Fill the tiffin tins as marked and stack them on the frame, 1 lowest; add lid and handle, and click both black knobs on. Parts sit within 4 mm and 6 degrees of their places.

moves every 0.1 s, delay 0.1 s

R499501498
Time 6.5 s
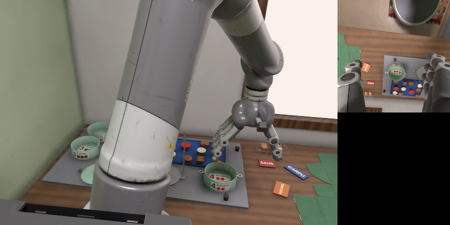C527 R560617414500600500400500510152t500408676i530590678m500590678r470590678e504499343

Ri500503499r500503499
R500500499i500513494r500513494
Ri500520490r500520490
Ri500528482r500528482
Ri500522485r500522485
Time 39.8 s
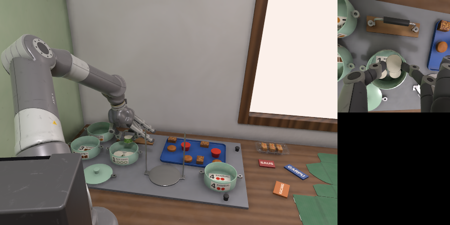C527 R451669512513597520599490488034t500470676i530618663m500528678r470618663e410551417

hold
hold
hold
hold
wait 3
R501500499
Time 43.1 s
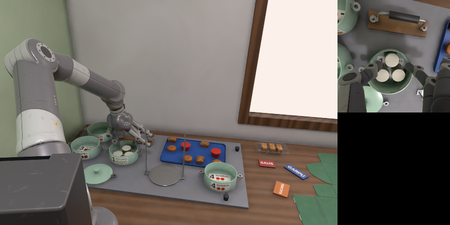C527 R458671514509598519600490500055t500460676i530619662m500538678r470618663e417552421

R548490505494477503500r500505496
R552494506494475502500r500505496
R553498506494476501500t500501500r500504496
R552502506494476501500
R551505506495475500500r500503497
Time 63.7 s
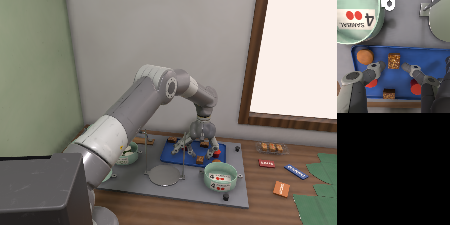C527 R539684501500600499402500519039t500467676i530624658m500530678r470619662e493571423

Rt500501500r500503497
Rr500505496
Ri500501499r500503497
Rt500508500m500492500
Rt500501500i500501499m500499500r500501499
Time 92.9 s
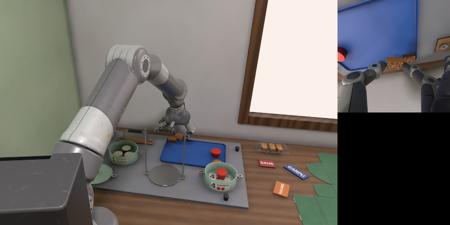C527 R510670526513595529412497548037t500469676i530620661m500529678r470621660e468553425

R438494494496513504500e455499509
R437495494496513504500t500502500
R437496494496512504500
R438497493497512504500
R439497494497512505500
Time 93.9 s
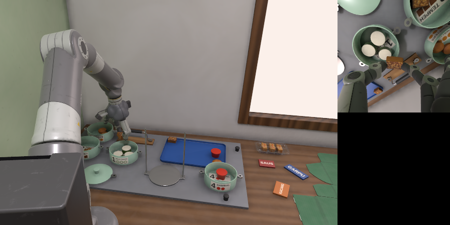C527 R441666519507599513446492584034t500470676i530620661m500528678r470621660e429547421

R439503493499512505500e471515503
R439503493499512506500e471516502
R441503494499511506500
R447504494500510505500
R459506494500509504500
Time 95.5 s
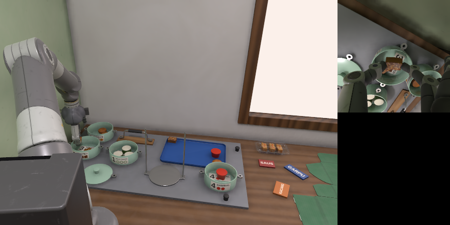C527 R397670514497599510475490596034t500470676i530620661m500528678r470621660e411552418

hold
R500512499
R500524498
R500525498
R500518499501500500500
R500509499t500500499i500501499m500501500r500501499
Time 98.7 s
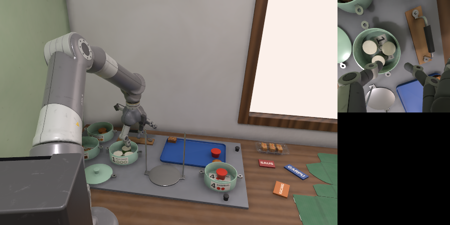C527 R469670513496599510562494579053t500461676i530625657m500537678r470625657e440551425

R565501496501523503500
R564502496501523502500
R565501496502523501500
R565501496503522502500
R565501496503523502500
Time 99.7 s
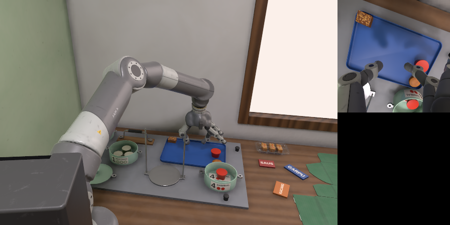C527 R541671513500598518600500502053t500461676i530625657m500537678r470625657e476573432

R543505497503516500500
R529507497502511500500
R514505498502505499500
hold
R499500499
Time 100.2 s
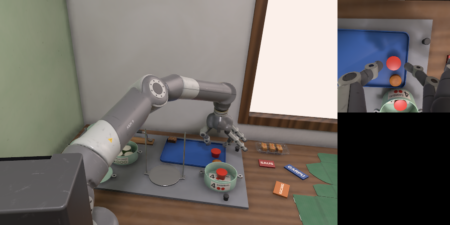C527 R559673512504598521598501480053t500461676i530625657m500537678r470625657e486580431

R499500498500500500500
hold
hold
hold
hold
hold
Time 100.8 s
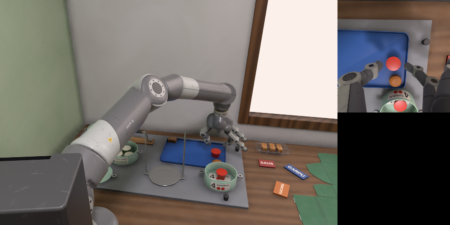C527 R559673512504598521598500480053t500461676i530625657m500537678r470625657e486580431

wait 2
R499513499
R499525500
R499527499
R500518498
R500509497
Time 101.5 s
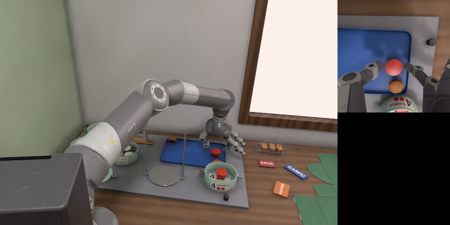C527 R558682513503598520598501480053t500461676i530625657m500537678r470625657e487586432

hold
hold
Rt500504500m500496500
R499500499t500507500m500494500
Rt500503500i500498501m500495499r500498502
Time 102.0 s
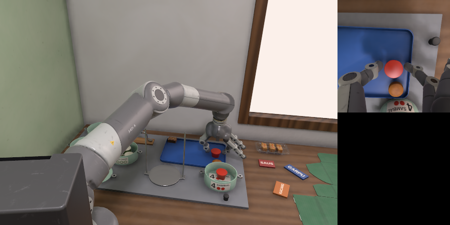C527 R559684513504598521598500480045t500465676i530625657m500533678r470625657e487586432

R499500498t500502500i500500499m500498500r500499500
Rt500505500i500501499m500495500
hold
Rt500500501m500500501r500503497
Rt500502499i500497503m500496498r500504497
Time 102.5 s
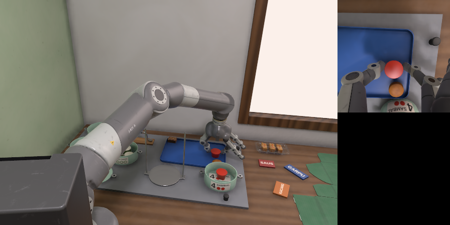C527 R559684513504598521598500480042t500467676i530625656m500531679r470619662e487586432

Ri500493506m500494498r500501500
Rt500505499i500493506m500492498r500497502
Ri500493506m500494499r500494505
Ri500492506
Rr500499501
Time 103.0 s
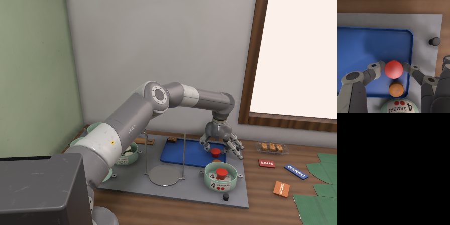C527 R559684513504598521598500480039t500467676i530615665m500529678r470615665e487586432

Ri500497502
Ri500496502
R500498498i500496503
R500489498
R499478496i500495503r500499501
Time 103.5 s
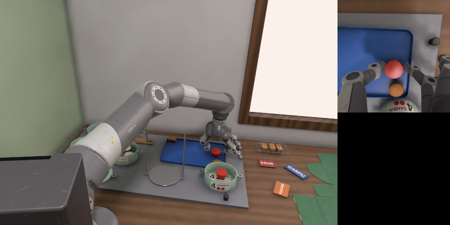C527 R559681513504598521598500480039t500467676i530609669m500530678r470615666e487585431

R498470485498501499500i500499500
R497469471496502499500
R495472457494502499500t500504499i500499500
R495478447492503498500e476472499
R495485442491503498500e476477499
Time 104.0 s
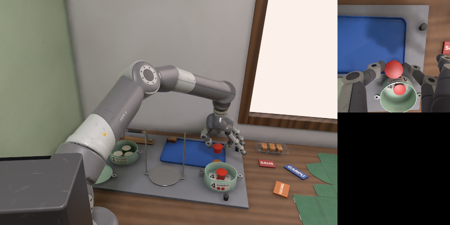C527 R557666492508599511597495476039t500467676i530606670m500529678r470614666e477566429

R494491441491502499500
R495498443492502499500
R495503448492502499500
R496508459493502499500
R498510471495501500500
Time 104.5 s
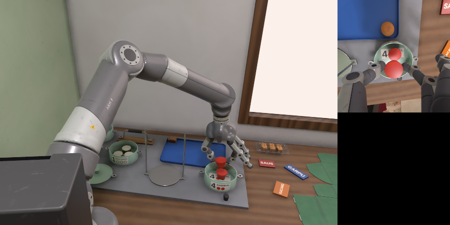C527 R555666467510599500596490474039t500467676i530606670m500529678r470614666e468554425

R499508484
hold
hold
hold
R501516497
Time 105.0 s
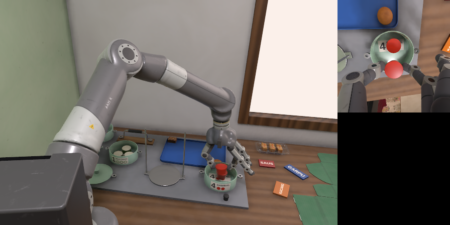C527 R555668464510599498596490474039t500467676i530606670m500529678r470614666e468554425

R502530496
R502532496
R501523498t500503499m500496499
R499512499t500501500m500499500
Rt500499500m500501500
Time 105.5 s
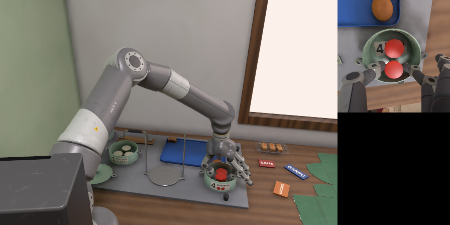C527 R556681463510599497596490474039t500467676i530606670m500530678r470614666e471561428

Rt500498500m500502500
Rt500496500m500503500
Rt500496500m500503500
Ri500503498r500502498
Ri500504497m500502500
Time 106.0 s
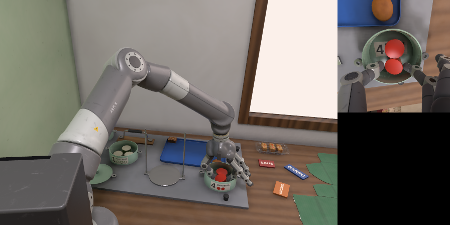C527 R556681463510599497596490474047t500463676i530606670m500533678r470614666e471561428

hold
Rr500502499
hold
Ri500501500
hold
R500498499t500498500i500504498m500502500r500502499
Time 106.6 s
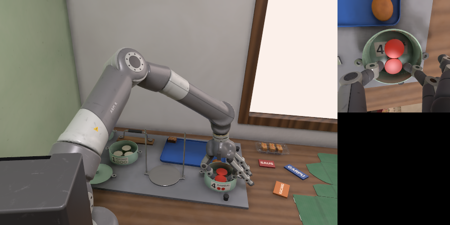C527 R556680463510599497596490474049t500463676i530611667m500534678r470616664e471561428

R500485502500501500500i500508494r500505496
R501472508500502501500i500510492r500506495
R502471527501504502500i500510493m500501500
R504479546502506504500r500504496
R505495553502506505500i500504497r500503497
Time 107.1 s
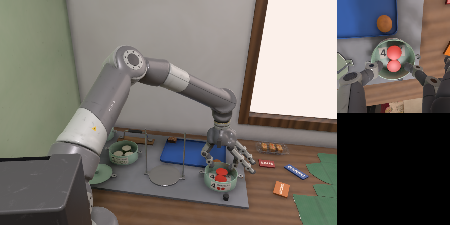C527 R556669475507600498594493468052t500461676i530623659m500536678r470622659e473562428

R504507550502506505500
R503516539502505504500i500501499r500505496
R501520528502504503500
R500515514r500504497
R500507504r500501499
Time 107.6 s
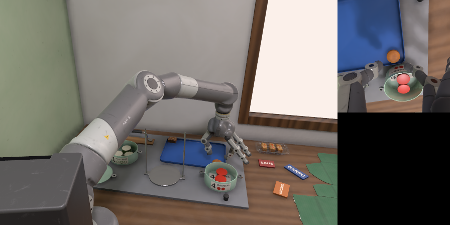C527 R557675494500600499592500460052t500461676i530624657m500536678r470626656e484580431

hold
hold
hold
R500509498t500501500
R500517498m500499500r500502498
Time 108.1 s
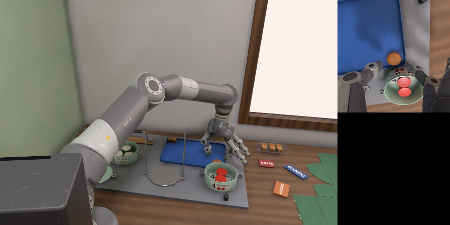C527 R557678494500600500592500460052t500461676i530624657m500536678r470623659e484580432

R500518498
R499512499
R495506501r500503497
R491503502
R489500503
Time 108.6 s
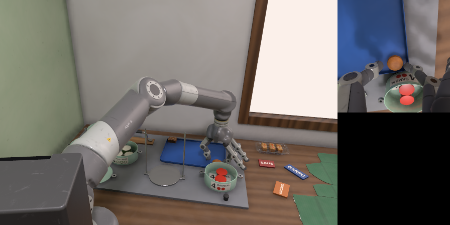C527 R555683495500600500592500460051t500462676i530624657m500536678r470622659e483583432

R489499503e493510506
R489500504
R490501503
R494500501
R499498498
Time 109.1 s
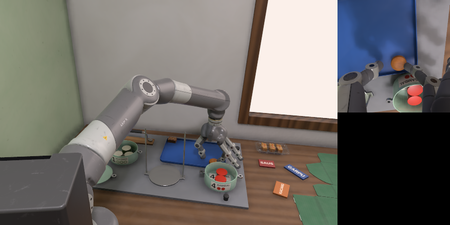C527 R551683497500600500592500460051t500462676i530624657m500536678r470622659e479582434

R505494496
R509489494
R507491495
hold
hold
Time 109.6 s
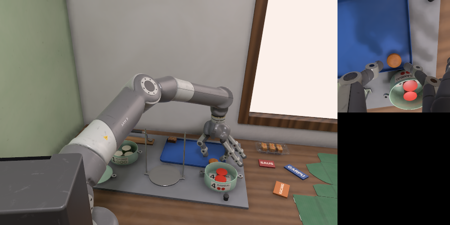C527 R554679496500600500592500460051t500462676i530624657m500536678r470622659e481581433

hold
hold
R500509498
R501517498
R501517498
R500512498
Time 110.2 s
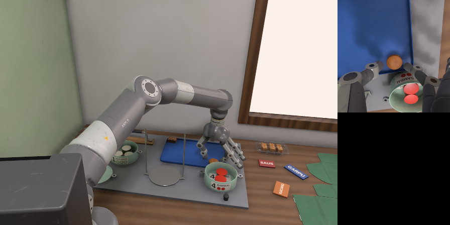C527 R554684496500600500592500460051t500462676i530624657m500536678r470622659e481584434

R499506499
R500502499
hold
Rt500505500m500496500r500502498
Rt500512500m500488500
Rt500501500i500499501m500499500
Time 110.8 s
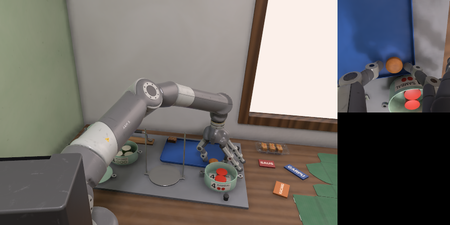C527 R554686496500600500592500460044t500465676i530624657m500532678r470622660e482585434

Rt500502500i500498502m500499500r500501499
Rt500502500i500497503m500499500
hold
Ri500499501
Rr500502498
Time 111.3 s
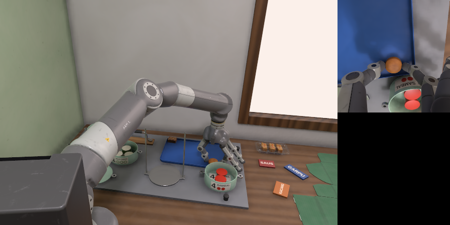C527 R554686496500600500592500460039t500468676i530622660m500529678r470620661e482585434

Rt500502499
hold
hold
R499489498
R496477499m500499500
R479472506502501499500
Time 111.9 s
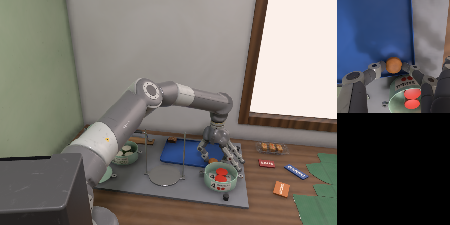C527 R553681496500600500592500460037t500469676i530622660m500529678r470619662e481582433

R460477512503502499500
R446483518504502498500
R441488519504502497500
R438491520504502498500
R437492520504503498500e451493503
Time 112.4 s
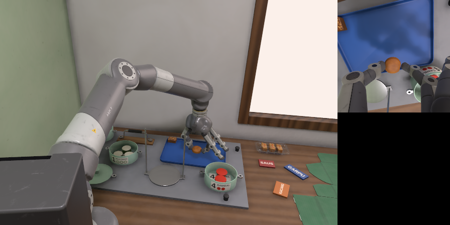C527 R528672504504600507590500457037t500469676i530622660m500529678r470619662e456566434

R438493520504503498500e451498502
R438494521504502498500
R439495521504502497500
R439496520504502497500
R438497520505502498500
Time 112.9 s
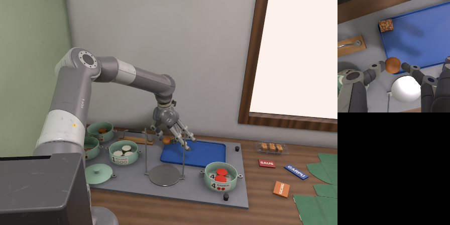C527 R491669517509598516588500452037t500469676i530622660m500529678r470619662e430562430

R438498520505503498500
R438498520504503497500
R438499521504502497500
R438500520505502497500
R439501520505502498500
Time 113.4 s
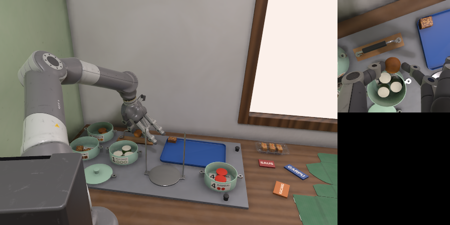C527 R459668527514596522585500448037t500469676i530622660m500529678r470619662e408566425

R438502520505502497500e469532499
R438503520505502497500e471536499
R438504520505502497500
R440504520504503497500
R445507519504502498500
